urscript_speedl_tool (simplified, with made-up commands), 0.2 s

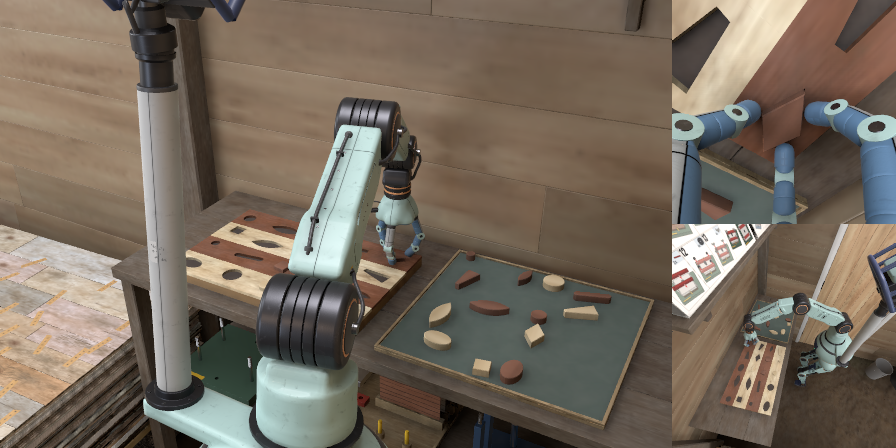R 114 862 1448, 0 100 0, 39 0 92, 40, tips 0 -30 147, 24 14 146, -23 14 146. Base. Camera 904, -1 48 88, 100 3 0

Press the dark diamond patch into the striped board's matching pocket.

speedl(in_tool([0.000, 0.000, 0.000, 0.00, 0.00, 0.00]), a=5)
rq_move(173)
set_thumb([0.000, 0.000, 0.000])
set_index([0.000, 0.000, 0.000])
set_middle([0.000, 0.000, 0.000])
set_base([0.000, 0.000, 0.00])
